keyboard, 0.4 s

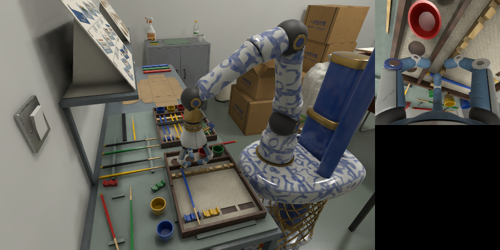R 20 517 553, 2 100 -3, 23 -3 -97, 29, tips 0 -23 133, 19 11 132, -19 11 132. Base. Camera 569, 0 54 84, 100 0 0

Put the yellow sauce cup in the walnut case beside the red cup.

> a47 r9 s73 i1 e6 z20 thumb 0 -3 1 index 3 1 2 middle -3 1 2
